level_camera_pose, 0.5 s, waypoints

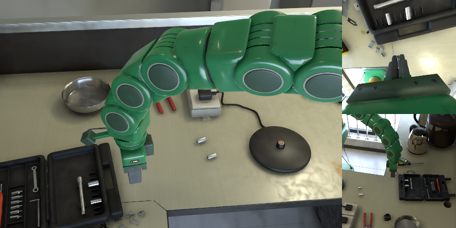R -82 685 532, 0 100 0, -22 0 98, 8. Camera 759, 0 68 74, 100 0 0
R479671383500600500478500598008

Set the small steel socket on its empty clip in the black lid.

R459672370500600500477500597006
